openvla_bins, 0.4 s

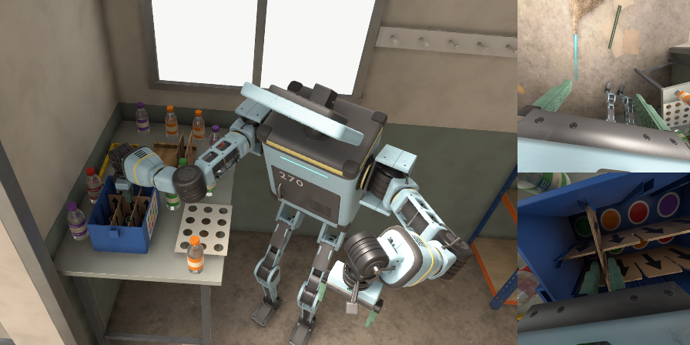R -492 95 1590, -7 75 66, -3 66 -75, 17. L 205 321 985, -7 74 66, -85 -39 35, 110. Base. Camera 1255, 7 -75 -66

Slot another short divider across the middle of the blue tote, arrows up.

129 121 122 128 128 128 42 128 128 128 128 128 128 255 128 128 128
